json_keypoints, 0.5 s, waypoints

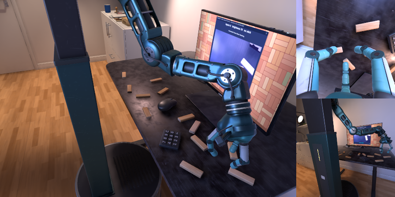R 263 -477 823, 0 0 -100, 16 99 0, 52, tips 0 -34 153, 30 18 153, -29 17 152. Base. Camera -106 -748 1282, 31 78 -55, 93 -37 0
{"arm": {"points": [263.0, -476.6, 943.1, 257.3, -512.8, 823.3, 269.0, -441.4, 823.0], "thumb": [0.0, -34.3, 152.6], "index": [30.3, 17.5, 152.8], "middle": [-29.5, 17.0, 152.3]}, "base": [0.0, 0.0, 0.000]}

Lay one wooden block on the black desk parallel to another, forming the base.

{"arm": {"points": [296.8, -516.2, 1001.4, 297.7, -552.7, 881.5, 295.9, -480.6, 881.3], "thumb": [0.0, -34.4, 152.6], "index": [30.1, 17.7, 152.8], "middle": [-29.5, 16.9, 152.3]}}
